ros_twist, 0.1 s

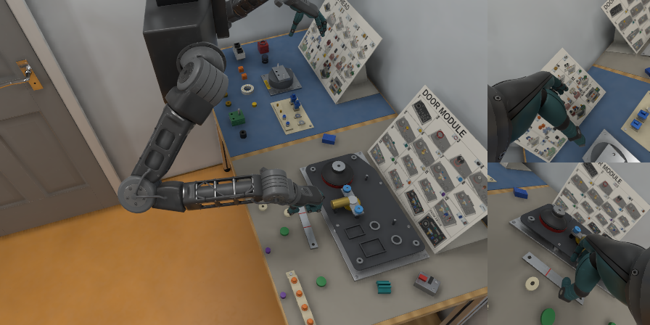R 286 -398 72, 0 0 -100, 97 23 0, 24, tips 16 19 107, 17 72 108, 6 43 74, -10 40 66. L 417 252 254, 0 -1 -100, -98 20 0, 96, tips 15 12 123, 21 -106 124, 4 -106 125, -13 -107 122. Base. Camera 109 -1035 1097, 1 64 -77, 99 -10 -8

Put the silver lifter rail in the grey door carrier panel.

right_twist: {linear: {x: -0.001, y: 0.006, z: -0.081}, angular: {x: 0.00, y: 0.00, z: -0.32}}
right_gripper: {position: 0.019}
right_thumb: {thumb_x: 0.001, thumb_y: 0.022, thumb_z: -0.013}
right_index: {index_x: 0.004, index_y: -0.052, index_z: -0.017}
right_middle: {middle_x: 0.000, middle_y: 0.000, middle_z: -0.011}
right_ring: {ring_x: 0.000, ring_y: 0.000, ring_z: -0.011}
left_twist: {linear: {x: 0.000, y: 0.000, z: 0.000}, angular: {x: 0.00, y: 0.00, z: 0.00}}
left_gripper: {position: 0.096}
left_thumb: {thumb_x: 0.000, thumb_y: 0.000, thumb_z: 0.000}
left_index: {index_x: 0.000, index_y: 0.000, index_z: 0.000}
left_middle: {middle_x: 0.000, middle_y: 0.000, middle_z: 0.000}
left_ring: {ring_x: 0.000, ring_y: 0.000, ring_z: 0.000}
cmd_vel: {linear: {x: 0.000, y: 0.000}, angular: {z: 0.00}}
